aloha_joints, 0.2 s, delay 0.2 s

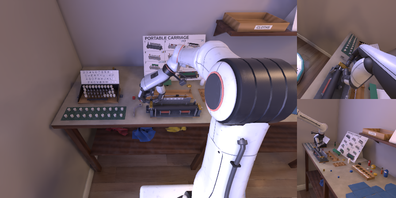R joints 0 15 101 15 84 -131, 546 129 76, -1 0 -100, -2 100 0, 0, tips 24 51 155, 26 81 156, 9 65 89, -14 61 79, -31 60 72. Torso joints 409. Base. Camera 23 155 628, 71 -2 -71, -2 -100 0
[0.008, 0.253, 1.771, 0.264, 1.470, -2.290, 0.00, 0.024, 0.051, 0.155, 0.026, 0.081, 0.156, 0.009, 0.065, 0.089, -0.014, 0.061, 0.079, -0.031, 0.060, 0.072, 0.409, 0.000, 0.000, 0.000]

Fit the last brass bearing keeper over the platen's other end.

[0.005, 0.276, 1.759, 0.246, 1.493, -2.354, 0.00, 0.026, 0.063, 0.149, 0.028, 0.070, 0.151, 0.009, 0.065, 0.088, -0.015, 0.061, 0.079, -0.030, 0.059, 0.073, 0.409, 0.000, 0.000, 0.000]
